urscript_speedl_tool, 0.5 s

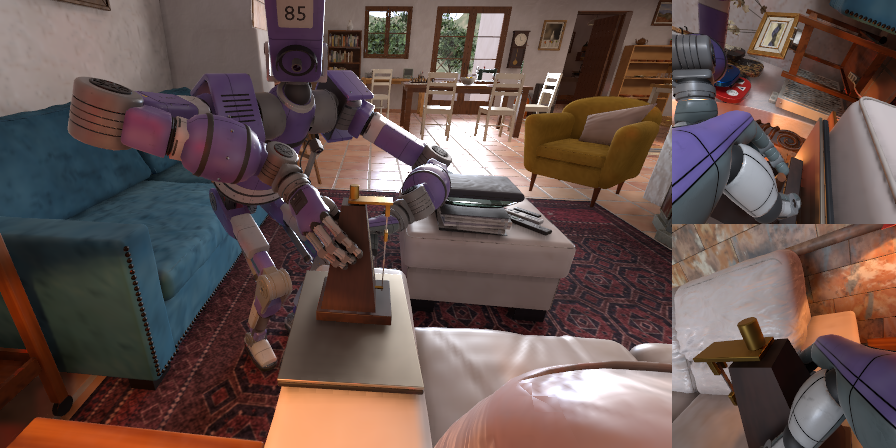R 37 292 564, 76 64 -9, -7 -5 -100, 77, tips 15 1 124, 21 94 126, 4 93 125, -12 94 122. L 42 400 652, -27 71 -65, 90 42 9, 12, tips 15 -28 124, 15 -66 126, 6 -44 74, -10 -40 66. Camera 624, 1 41 91, 100 -1 0

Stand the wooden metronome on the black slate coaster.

speedl(in_tool([0.000, 0.000, 0.000, 0.00, 0.00, 0.00]), a=5) # right
rq_move(75) # right
set_thumb([0.000, 0.001, 0.000]) # right
set_index([0.000, -0.011, 0.000]) # right
set_middle([0.000, -0.016, 0.000]) # right
set_ring([0.000, -0.016, 0.000]) # right
speedl(in_tool([0.000, 0.000, 0.000, 0.00, 0.00, 0.00]), a=5) # left
rq_move(252) # left
set_thumb([0.001, -0.012, 0.000]) # left
set_index([0.003, 0.016, 0.000]) # left
set_middle([0.000, 0.000, 0.000]) # left
set_ring([0.000, 0.000, 0.000]) # left
